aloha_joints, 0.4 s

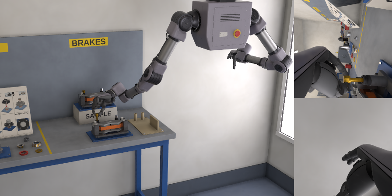R joints -28 35 127 -15 -45 53, 418 -400 1178, 42 -11 -90, 87 -22 43, 96, tips 15 -12 123, 26 105 124, 5 106 125, -16 106 122, -40 102 103. L joints 7 24 47 -41 -83 72, 266 657 982, -67 36 -65, -25 -93 -26, 5, tips 15 -32 124, 22 -60 126, 5 -45 63, -12 -42 56, -28 -40 51. Torso joints 714. Base. Camera -1845 1240 1783, 87 -38 -31, -39 -92 1
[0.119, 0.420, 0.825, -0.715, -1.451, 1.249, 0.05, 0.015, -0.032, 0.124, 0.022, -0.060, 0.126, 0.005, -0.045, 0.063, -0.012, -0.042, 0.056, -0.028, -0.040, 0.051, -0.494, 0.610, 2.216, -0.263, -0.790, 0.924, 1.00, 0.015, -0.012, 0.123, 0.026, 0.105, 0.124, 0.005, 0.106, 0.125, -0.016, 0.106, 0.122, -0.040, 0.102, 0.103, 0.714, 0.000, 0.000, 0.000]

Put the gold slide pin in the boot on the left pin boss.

[0.122, 0.419, 0.819, -0.716, -1.447, 1.252, 0.06, 0.015, -0.031, 0.124, 0.021, -0.060, 0.125, 0.005, -0.045, 0.063, -0.012, -0.042, 0.056, -0.027, -0.040, 0.051, -0.494, 0.610, 2.216, -0.262, -0.790, 0.924, 1.00, 0.015, -0.012, 0.123, 0.026, 0.105, 0.124, 0.005, 0.106, 0.125, -0.016, 0.106, 0.122, -0.040, 0.102, 0.103, 0.714, 0.000, 0.000, 0.000]
